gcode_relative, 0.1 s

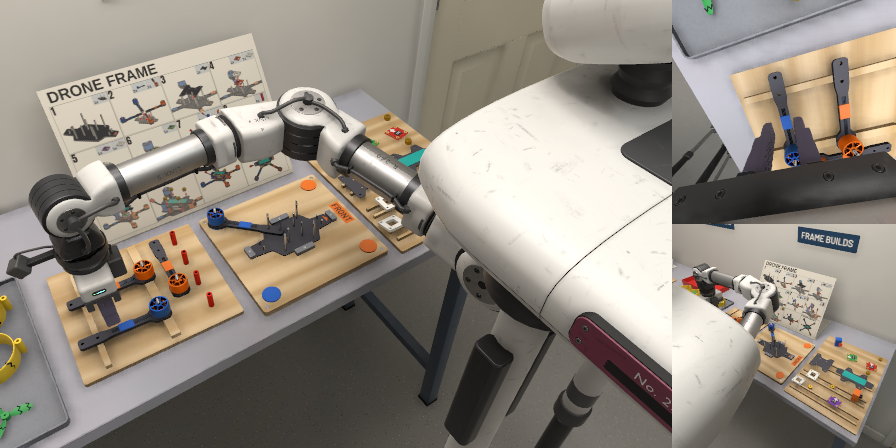R 587 467 75, 0 -1 -100, 100 -5 1, 25. Base. Camera -48 486 800, 58 -41 -70, -56 -83 2

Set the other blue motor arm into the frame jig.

G4 P0
